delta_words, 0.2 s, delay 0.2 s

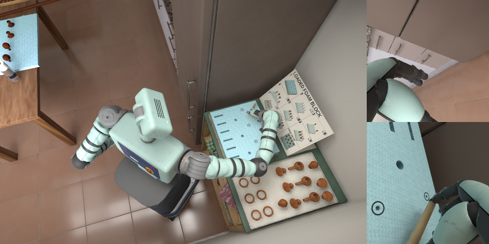R 385 1291 624, 19 97 18, -71 0 70, 46, tips 13 3 101, 13 86 104, 5 38 53. L -463 1524 635, -14 94 30, -62 16 -77, 81, tips 13 10 103, 18 -89 104, 3 -90 105. Base. Camera 2216, -3 91 42, 100 3 0

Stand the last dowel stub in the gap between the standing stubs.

R right 1 down 8 near 2 tipaway 0 close 15t498508498i500484503m500500501 L right 0 B500500500
